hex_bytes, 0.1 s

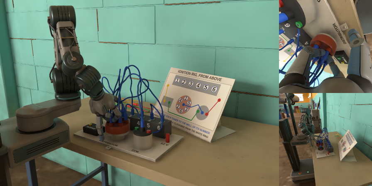R -134 424 1110, 22 82 53, -91 -1 40, 8, tips 0 -14 155, 98 0 155, 0 14 156, -98 0 156. Base. Camera 529, -1 27 96, 100 2 0

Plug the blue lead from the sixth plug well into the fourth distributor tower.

7E48007D6800800800FFF80080080080080080080080F810800800800800800800
